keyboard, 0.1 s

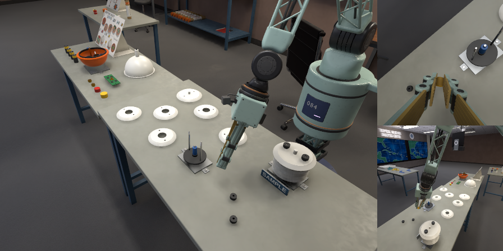R 113 609 588, -33 91 -25, 14 31 94, 16. Camera 729, -1 61 79, 100 1 0

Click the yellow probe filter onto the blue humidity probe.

> a2 r7 w2 k2 e3 l2 x16
